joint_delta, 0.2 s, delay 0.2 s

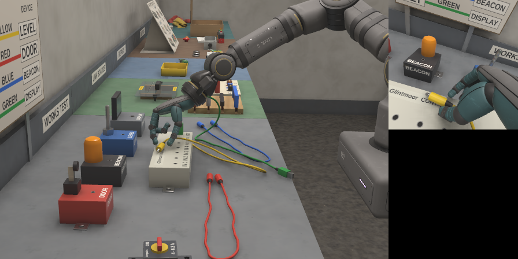R joints 69 63 63 100 124 -16 -147, 575 -77 924, 10 48 -87, 98 -20 1, 11, tips 13 23 104, 13 56 105, 6 37 62. Torso joints 588. Base. Camera 474 1023 1290, 3 -96 -29, -100 -3 1

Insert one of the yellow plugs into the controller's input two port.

R494500492499495505504495t500505500i500495500m500500500 B500500500
